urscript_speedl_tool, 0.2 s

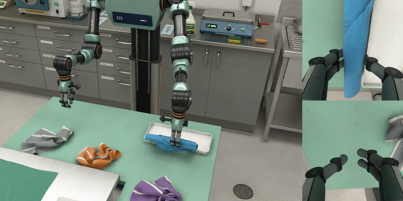R -421 936 1395, 0 100 0, -30 0 -95, 18, tips 0 -18 146, 12 17 146, -12 17 146. L 127 956 1117, -1 100 -1, 30 1 95, 22, tips 0 24 146, 12 -16 148, -12 -15 147. Base. Camera 1884, 1 55 84, 100 -1 0

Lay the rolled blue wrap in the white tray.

speedl(in_tool([0.000, 0.000, 0.000, 0.00, 0.00, 0.00]), a=5) # right
rq_move(218) # right
set_thumb([0.000, 0.000, 0.000]) # right
set_index([0.000, 0.000, 0.000]) # right
set_middle([0.000, 0.000, 0.000]) # right
speedl(in_tool([-0.003, 0.084, 0.031, 0.00, 0.00, 0.00]), a=5) # left
rq_move(239) # left
set_thumb([0.000, 0.000, 0.000]) # left
set_index([0.000, 0.000, 0.000]) # left
set_middle([0.000, 0.000, 0.000]) # left
set_base([0.000, 0.000, 0.00])
